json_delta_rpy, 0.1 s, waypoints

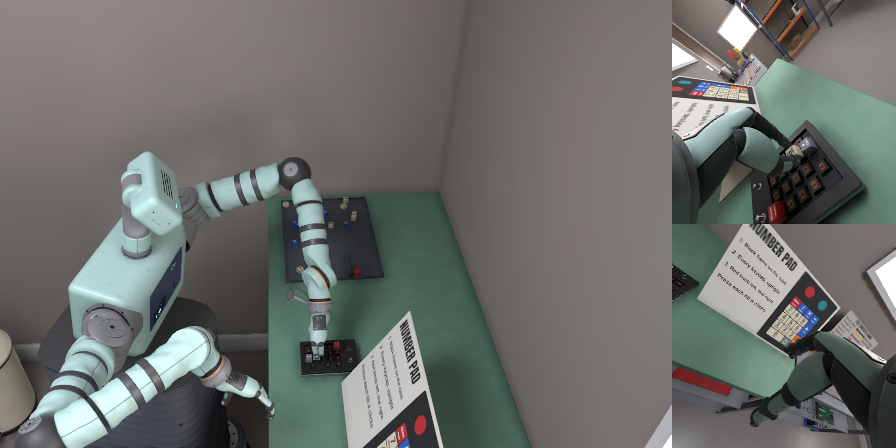R 420 -283 224, 0 0 -100, 100 0 0, 81, tips 13 -10 103, 18 89 104, 3 90 105. L 495 22 45, 2 -6 -100, -30 95 -6, 4, tips 13 -26 104, 13 -48 106, 6 -38 54. Camera 722 -985 1331, -14 76 -63, 98 21 3

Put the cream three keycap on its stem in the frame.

{"right": {"position": {"x": -0.1, "y": 0.8, "z": 0.0}, "thumb": {"thumb_x": 0.0, "thumb_y": 0.1, "thumb_z": 0.0}}, "left": {"position": {"x": -0.2, "y": -1.1, "z": -10.1}, "rotation": {"roll": -0.1, "pitch": 0.0, "yaw": 0.2}, "grip": 0.00, "thumb": {"thumb_x": 4.8, "thumb_y": -35.1, "thumb_z": -18.7}, "index": {"index_x": 7.9, "index_y": 33.2, "index_z": -21.1}, "middle": {"middle_x": 0.0, "middle_y": 0.1, "middle_z": -1.2}}}
